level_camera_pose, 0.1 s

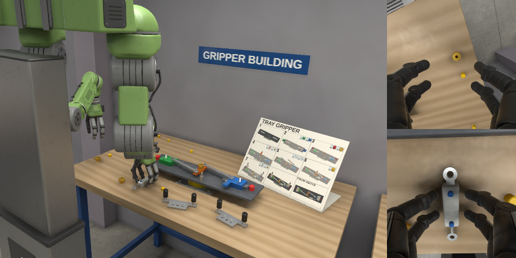R -187 664 1238, 0 100 0, 84 0 -55, 39, tips 18 -28 146, 18 28 147, -18 28 147, -18 -28 146. L -459 524 1440, 0 100 0, -56 0 83, 66, tips 18 41 147, 18 -41 147, -18 -41 147, -18 41 147. Base. Camera 1534, 1 32 95, 100 -4 0
R453666560500600500584500445039t500500500i500500500m500500500r500500500 L385631610500600500444500583066t500500500i500500500m500500500r500500500 B500500500

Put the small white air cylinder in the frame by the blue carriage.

R453666559500600500584500445034t500503500i500496500m500495500r500503500 L385631610500600500445500583067i500499500
